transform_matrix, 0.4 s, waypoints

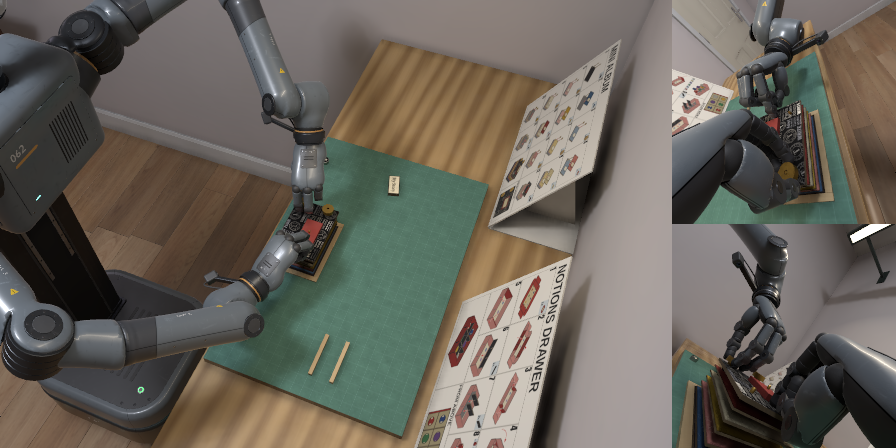R 571 111 90, 27 76 -59, 20 56 81, 0, tips 23 44 81, 23 37 119, 6 44 75, -13 41 66. L 530 216 93, 0 1 -100, -40 92 1, 17, tips 17 -30 123, 25 -65 125, 6 -63 124, -14 -43 57. Base. Camera 921 -566 1205, -22 55 -81, 93 38 0
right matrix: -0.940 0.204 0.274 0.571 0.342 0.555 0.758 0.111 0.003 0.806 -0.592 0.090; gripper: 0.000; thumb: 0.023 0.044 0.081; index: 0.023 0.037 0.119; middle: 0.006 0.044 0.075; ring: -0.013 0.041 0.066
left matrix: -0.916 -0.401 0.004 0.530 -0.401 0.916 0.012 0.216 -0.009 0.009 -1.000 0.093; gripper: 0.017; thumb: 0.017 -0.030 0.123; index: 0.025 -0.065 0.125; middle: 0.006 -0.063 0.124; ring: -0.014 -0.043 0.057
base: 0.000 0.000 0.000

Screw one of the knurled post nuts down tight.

right matrix: -0.940 0.205 0.274 0.571 0.342 0.553 0.760 0.117 0.004 0.808 -0.589 0.088; thumb: 0.023 0.045 0.080; index: 0.024 0.047 0.123
left matrix: -0.923 0.385 0.003 0.531 0.385 0.923 0.010 0.219 0.002 0.010 -1.000 0.091; gripper: 0.015; thumb: 0.016 -0.031 0.123; index: 0.025 -0.061 0.124; middle: 0.006 -0.064 0.124; ring: -0.014 -0.041 0.060
